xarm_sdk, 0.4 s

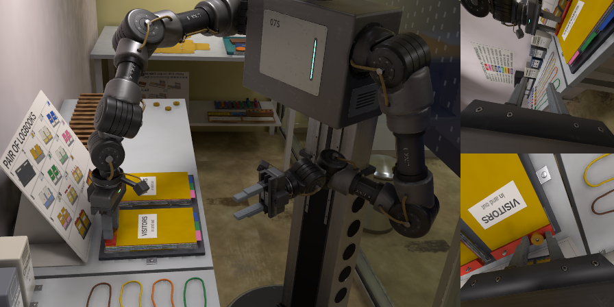R 608 -59 903, 0 -1 -100, 71 71 0, 33. L 366 113 969, 99 -6 -10, -10 1 -100, 40. Base. Camera 1024 861 1616, -57 -68 -46, -78 62 5
right.set_servo_cartesian([608.0, -59.1, 902.7, -179.9, 0.3, 135.2])
right.set_gripper_position(257)
left.set_servo_cartesian([365.5, 113.2, 968.7, -95.6, 0.1, -93.5])
left.set_gripper_position(308)
base.move(0.0, 0.0, 0.0)

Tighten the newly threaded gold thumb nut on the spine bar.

right.set_servo_cartesian([608.3, -59.0, 902.1, -179.8, 0.3, 135.0])
right.set_gripper_position(95)
left.set_servo_cartesian([365.8, 113.1, 968.6, -95.5, 0.2, -93.5])
base.move(0.1, 0.0, 0.0)
